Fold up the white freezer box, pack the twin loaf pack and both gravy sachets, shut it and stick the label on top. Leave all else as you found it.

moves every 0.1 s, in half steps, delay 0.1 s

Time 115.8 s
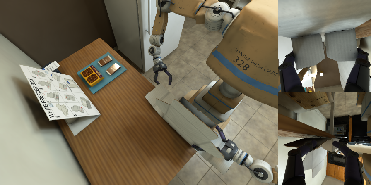C562 R527684353528542414595501531044t500469646i500531647e530607443 L569679274435539566426489434126t500589637i500417640e668631224

R486454470508454506500t500494500i500505500
R487448469505458519500t500494500
R490444469501466530500t500492500i500506500
R496444470496472537500t500487500i500509500
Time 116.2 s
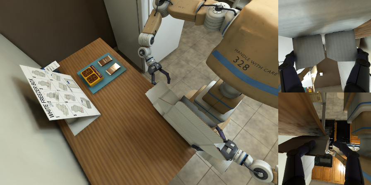C562 R524675348550548428581504558052t500465646i500534647e524607436 L569679273435539566426489434126t500589637i500417640e668631224

R500448469493474539500t500488500i500508500
R506460469490478542500t500490500
R511470466486480543500
R515476465483482542500t500498500
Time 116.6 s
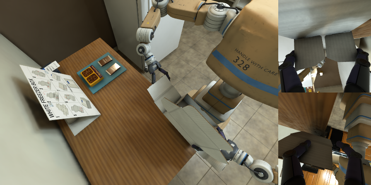C562 R524666342547558434565527571073t500452646i500542647e522604434 L569679273435538566426489434126t500589637i500417640e668631224

R518478462482482541500t500495500i500506500
R518484459482484541500
R516488456482484541500
R516490453482484541500t500499500
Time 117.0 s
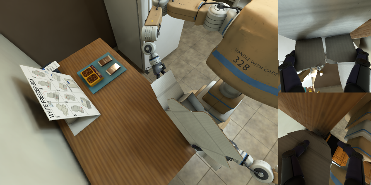C562 R526662334538563432545552573082t500448646i500546647e521603433 L569679273435538566426489434126t500589637i500417640e668631224

R516492453485484541500
R516494453485482541500t500501500i500501500
R515498452483482542500t500502500e482500468
R510504453482482541500t500502500e482502466
